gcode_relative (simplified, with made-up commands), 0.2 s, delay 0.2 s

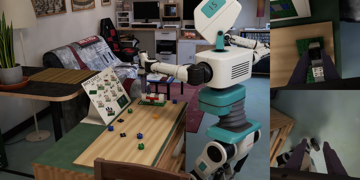R 280 -370 194, 0 0 -100, -63 -78 0, 44. L 617 109 102, -1 0 -100, 52 -86 0, 31. Base. Camera -897 1406 803, 74 -59 -33, -64 -77 -4

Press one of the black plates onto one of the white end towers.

T2 G91 G1 X0.4 Y-0.4 Z-2.1 A0.0 B0.0 C0.0 S1.0
